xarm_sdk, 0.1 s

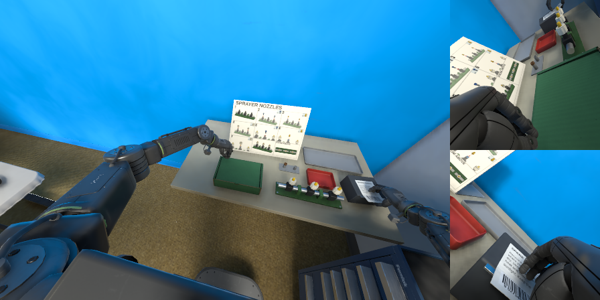R 562 -548 83, 34 3 -94, 94 9 34, 39, tips 12 14 104, 18 65 105, 4 65 106, -10 65 102, -23 68 92. L 617 116 119, -1 -12 -99, -49 86 -10, 0, tips 12 -35 104, 18 -42 105, 4 -42 105, -11 -42 102, -23 -44 92. Base. Camera 132 16 701, 66 15 -73, 22 -98 0
right.set_servo_cartesian([562.2, -548.0, 83.2, 159.9, 0.2, 95.3])
right.set_gripper_position(408)
right.move_thumb(12.4, 14.1, 104.4)
right.move_index(17.7, 65.2, 105.3)
right.move_middle(3.8, 65.4, 105.7)
right.move_ring(-10.1, 65.4, 101.9)
right.move_little(-23.0, 68.0, 91.9)
left.set_servo_cartesian([617.2, 116.5, 119.0, -174.1, -3.8, -150.8])
left.set_gripper_position(0)
left.move_thumb(12.3, -34.7, 104.1)
left.move_index(17.9, -42.4, 105.3)
left.move_middle(3.7, -42.5, 105.0)
left.move_ring(-10.6, -42.4, 102.0)
left.move_little(-23.1, -43.9, 91.9)
base.move(0.0, 0.0, 0.0)

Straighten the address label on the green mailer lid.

right.set_servo_cartesian([561.4, -548.1, 85.3, 159.9, 0.3, 95.2])
right.set_gripper_position(321)
right.move_thumb(12.4, 17.9, 104.4)
right.move_index(17.7, 60.3, 105.3)
right.move_middle(3.8, 59.5, 105.7)
right.move_ring(-10.1, 60.5, 101.9)
right.move_little(-23.0, 64.1, 91.9)
left.set_servo_cartesian([616.9, 116.3, 119.1, -174.1, -3.8, -150.8])
left.move_thumb(12.7, -38.5, 102.8)
left.move_index(17.5, -39.1, 104.1)
left.move_middle(3.7, -42.3, 104.5)
left.move_ring(-10.6, -43.1, 102.0)
left.move_little(-22.6, -44.3, 91.8)
